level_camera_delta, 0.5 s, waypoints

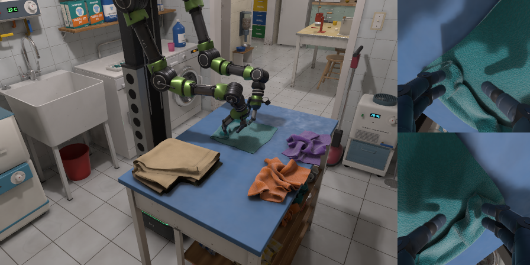R 143 731 1255, -28 94 19, -94 -23 -25, 50, tips 0 -34 145, 12 33 147, -12 33 147. L 241 731 1380, -27 94 19, 10 22 -97, 51, tips 0 34 146, 12 -34 147, -12 -33 147. Base. Camera 1638, -2 51 86, 100 3 0

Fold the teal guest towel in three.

R483486532483502470493t500503500i500497500m500498500 L470486518479493473492t500497500i500503499m500503500 B500500500
